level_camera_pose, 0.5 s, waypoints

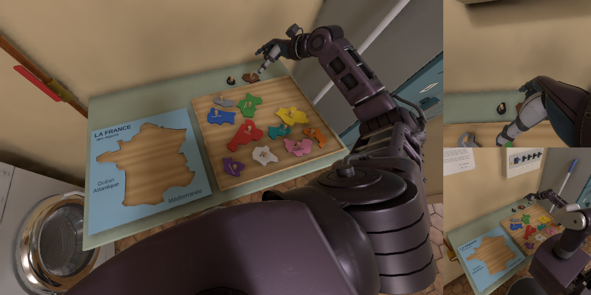R 126 369 517, -70 71 -3, 1 4 100, 61, tips 13 -11 103, 13 89 104, 5 37 63, -8 33 56, -18 33 50. Camera 1383, 0 89 45, 100 0 0
R532592379430571497501504600061t500500500i500500500m500500500r500500500l500500500

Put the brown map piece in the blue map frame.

R536599382440580499499500600061
